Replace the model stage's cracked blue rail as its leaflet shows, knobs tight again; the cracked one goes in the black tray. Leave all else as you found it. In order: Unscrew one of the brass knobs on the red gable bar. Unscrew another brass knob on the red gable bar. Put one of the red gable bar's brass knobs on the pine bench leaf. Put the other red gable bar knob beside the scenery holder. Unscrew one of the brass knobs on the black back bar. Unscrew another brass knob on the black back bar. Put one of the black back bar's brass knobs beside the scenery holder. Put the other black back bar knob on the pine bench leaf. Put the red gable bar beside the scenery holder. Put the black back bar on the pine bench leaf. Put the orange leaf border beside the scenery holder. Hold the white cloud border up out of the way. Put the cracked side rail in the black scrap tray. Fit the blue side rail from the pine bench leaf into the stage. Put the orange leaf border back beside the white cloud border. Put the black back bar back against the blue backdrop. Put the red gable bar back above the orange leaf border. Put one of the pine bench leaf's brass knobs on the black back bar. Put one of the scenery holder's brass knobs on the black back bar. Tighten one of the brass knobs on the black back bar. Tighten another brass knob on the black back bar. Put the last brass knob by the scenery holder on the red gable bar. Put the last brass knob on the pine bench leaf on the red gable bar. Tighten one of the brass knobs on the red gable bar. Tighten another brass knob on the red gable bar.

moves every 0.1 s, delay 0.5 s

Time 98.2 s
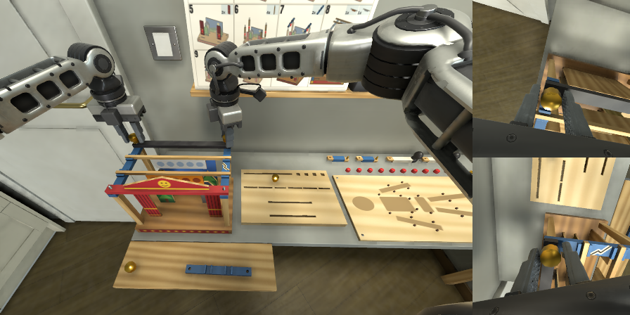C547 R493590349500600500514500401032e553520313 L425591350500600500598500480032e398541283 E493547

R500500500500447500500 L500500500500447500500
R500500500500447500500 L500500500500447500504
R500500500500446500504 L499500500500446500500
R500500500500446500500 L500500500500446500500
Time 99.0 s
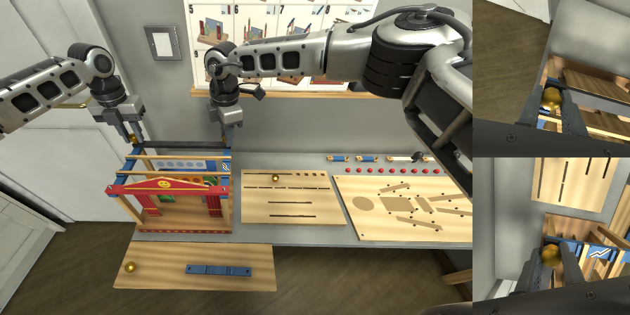C547 R493590349500600500556500417026e554522313 L425591350500600500597500526026e399542284 E493547

R499500500500446500500e500501500 L500500500500447500500e500501500
R499500500500446500500 L500500500500446501500
R500500500500450500500 L500500500500450501500
R500500500499469500500 L500500500500469500500
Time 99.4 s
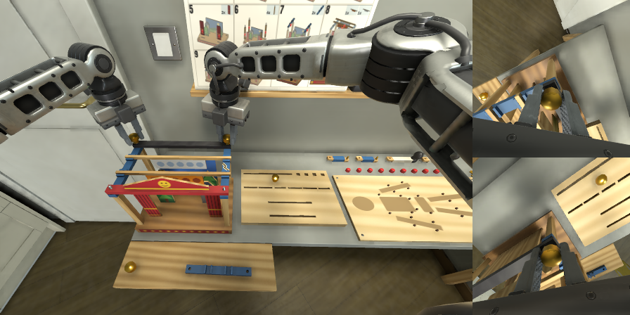C547 R493590349500600500596500473026e554523313 L425591350500600500556500583026e399543284 E493547

hold
hold
L500500500500500500500
hold
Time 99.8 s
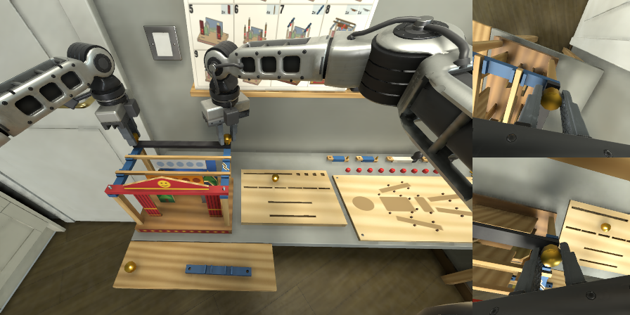C547 R493590349500600500580499560026e555524313 L425590350500600500470500595026e400544284 E493547

R500500500500504501515 L500500500500504500515
R500500500500522501506 L500500500500523500506
R500500500500542500500 L500500500500542500500
R500500500499552500500 L500500500500551500500e498494500
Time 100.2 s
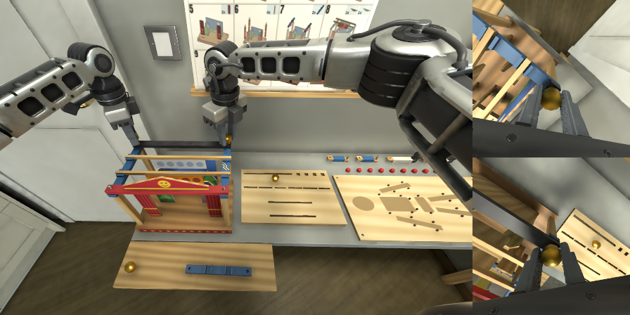C547 R493590349500600500568500573026e555525313 L425590350500600500453500588026e400545284 E493547

R500500500499553500500 L500500500500553500500
R500500500500553500500e498495500 L500499500500553500500
R500500500500553500500 L500500500500553500500
R500500500500553500500 L500500500500554500500
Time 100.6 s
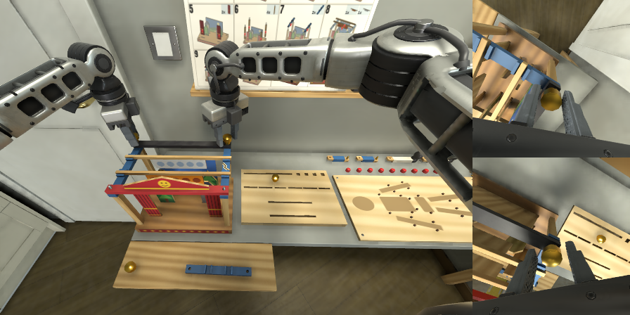C547 R493590349500600500588500547032e555524313 L425590350500600500485500599032e400544284 E493547

R500500500500553500500 L500500500500554500500
R500500500500553500500e498492499 L500500500500553500500
R500500500500554500500 L500500500500553500500
R500499500500554500500 L500500500500553500500e499496500
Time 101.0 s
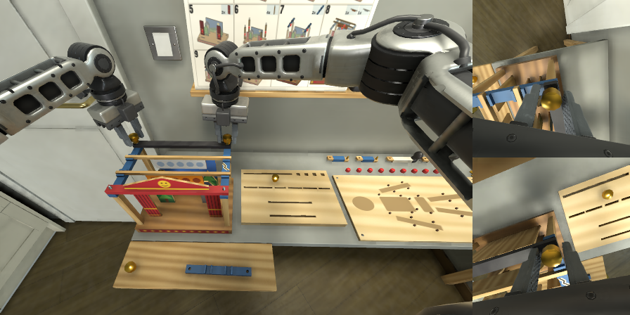C547 R493590349500600500595500468032e554523313 L425591350500600500561500580032e399543283 E493547

R500500500500553500500 L500500500500553500500
R500500500500553500500 L500500500500553500500
R500500500500546500487 L500500500500546500487
R500500500500508500500 L500500500500509500500e500497501
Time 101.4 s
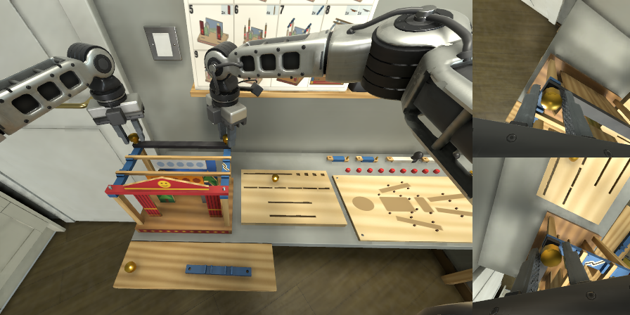C547 R493590349500600500542500409032e554521313 L425591350500600500599500510032e399542283 E493547

R500500500500468500500 L500500500500468500500
R500500500500450500500 L500500500500450500500
R500500500500447500500 L500500500500447500500
R500500500500447500504 L500500500500446500500
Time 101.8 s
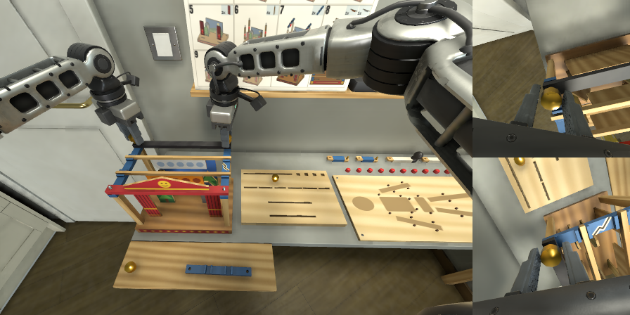C547 R493590349500600500467500405026e553519313 L425591350500600500579500439031e398541283 E493547

R500500500500447500500 L500500500500446500504e501500502
R500500500500447500500 L500500500500447500500
R500500500500447500500 L500500500500447500500
R500500500500446500500 L500500500500447500500
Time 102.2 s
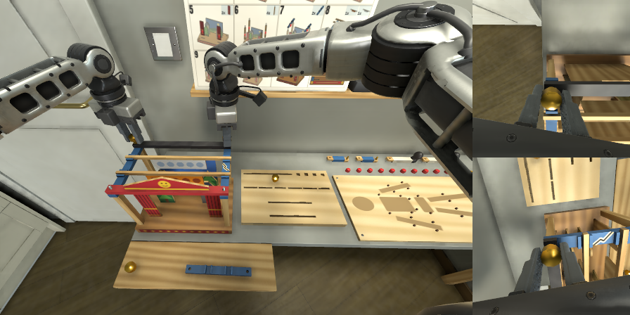C547 R493590349500600500529500404026e554521313 L425591350500600500600500496026e398542283 E493547

R500500500500446500500e500500500 L500500500500447500500
R500500500500447500500 L500500500500447500500
R500500500500447500500 L500500500500447500500e500501499
R500500500500447500500 L500500500500447500500
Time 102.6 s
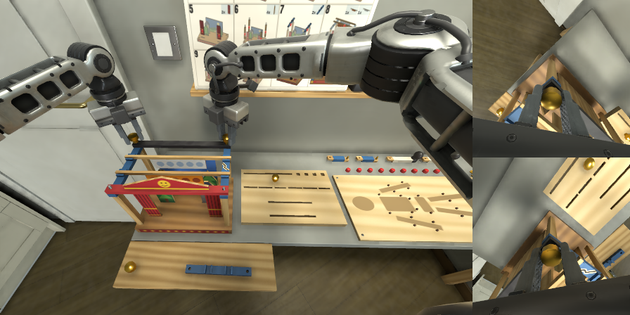C547 R493590349500600500584500446026e554522313 L425590350500600500578500562026e399542283 E493547

R500500500500450500500 L500500500500450500500
R500499500500469500500 L500498500500469500500
R500497500 L500497500500489500500
R500495500 L500496500
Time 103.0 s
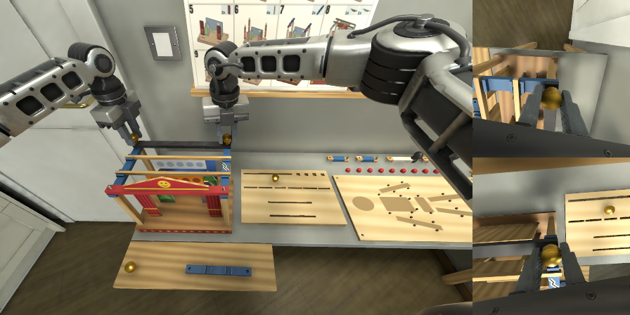C547 R493590349500600500594500533026e555524313 L425591350500600500499500600026e399544284 E493547

R500495500500500500500 L500496500
L500497500
hold
hold
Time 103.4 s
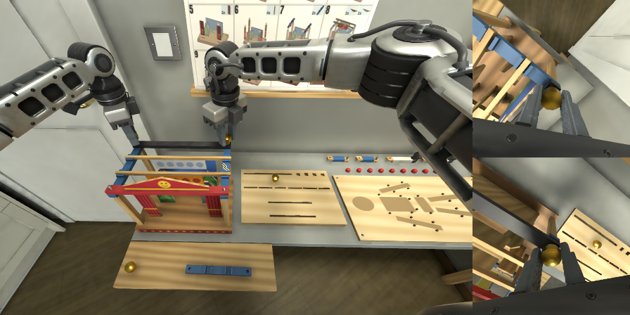C547 R493590349500600500568500573026e555525313 L425590350500600500453500588026e400545284 E493547

R511494500500507500500 L502494488500501500500
R523491501500515500500 L504488475500502500500
R537502503500525500500 L506487460500502500500e475499478
R544520504500533500500 L508490450500503500500e472500472
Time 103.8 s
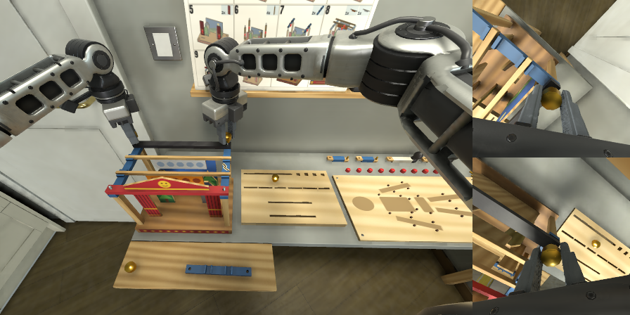C547 R493589349500600500568500573026e555524313 L425589350500600500453500588026e400544284 E493547

R539538505500535500500 L508494445499504500500e473502469
R528549505500533500500 L509496444499504499500e477502470
R520556505500531500500 L509500444499504499500e479501470
R516557505500532500500 L509504444499504500500e482500471
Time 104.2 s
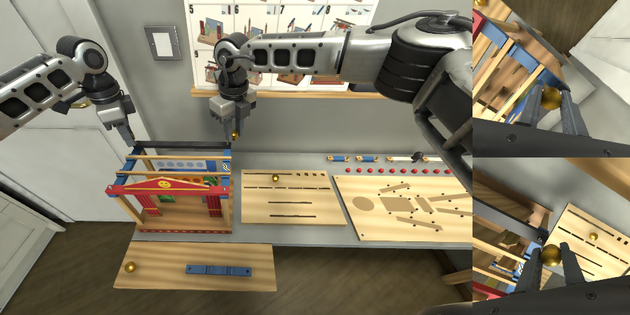C547 R502587350500600500583500556026e564523313 L427585340500600501455499589026e393544278 E493547

R513557503500536500500 L510512446498504500500e484501472
R510555501500538500500 L511522450498505500500
R507550500501533500500 L511533458499506500500
R504543500501525500500 L510542467500507499500
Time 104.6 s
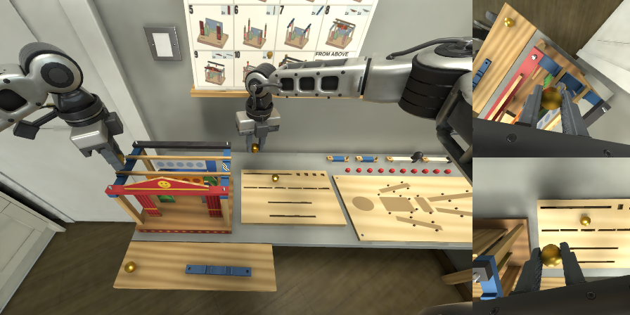C547 R516608352500600500600500508026e572532311 L431583316500600501461499592026e382545265 E493547

R502532500500515500500 L510549476500507499500
R500522500500506500500 L509552482499507500500
R500511500 L508553485500509500500
L507554486500511500500
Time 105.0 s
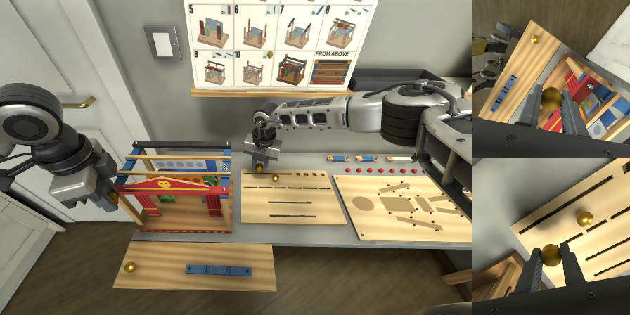C547 R521632353500600500590500456026e569544310 L435592295499600500468499595026e377547253 E493547

L507554487500514500500
R500500500500500500500 L506552488500516500500e507517498
L503547491501514499500e506513498
L501541495501509499500e506513499
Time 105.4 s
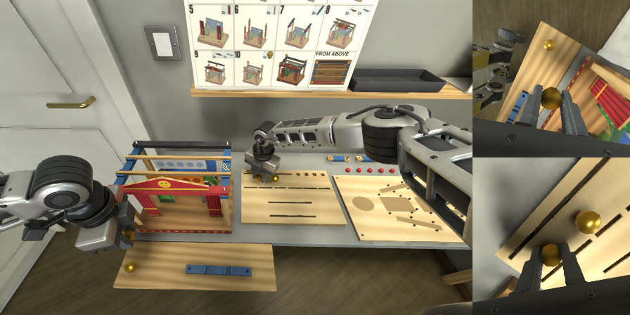C547 R521642353500600500583500444026e566551309 L439615286500600500479500598026e378555249 E493547

L501531497500504500500
L501520499500502500500
L500509499
L500502500
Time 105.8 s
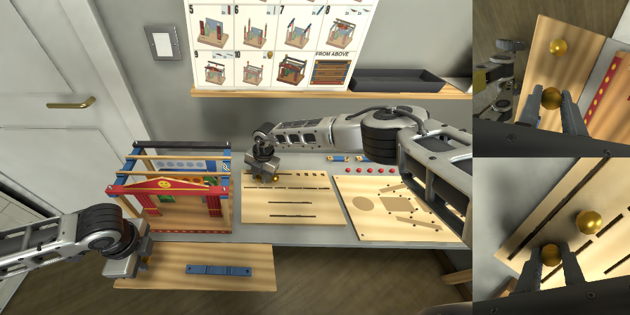C547 R521642353500600500583500444026e566551309 L441638281500600500501500600026e381563247 E493547

hold
hold
L500500500
hold
